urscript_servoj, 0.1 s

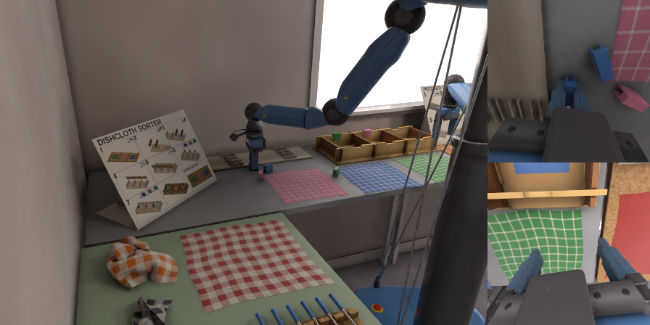R joints -8 7 106 0 -112 -22, 465 -164 112, 0 0 -100, 50 -86 0, 93. L joints 66 23 66 0 -90 -142, 280 668 25, 0 0 -100, -97 -24 0, 15. Torso joints 741. Base. Camera -1168 651 629, 92 4 -38, 4 -100 0
servoj([-0.1335, 0.1170, 1.8426, 0.0013, -1.9554, -0.3923]) # right
rq_move(4) # right
servoj([1.1541, 0.4077, 1.1581, -0.0007, -1.5666, -2.4838]) # left
rq_move(214) # left
set_torso([0.741])
set_base([0.000, 0.000, 0.0000])

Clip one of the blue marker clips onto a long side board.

servoj([1.1539, 0.4047, 1.1886, -0.0007, -1.5941, -2.4835]) # left
rq_move(255) # left
set_base([0.000, 0.000, -0.0003])
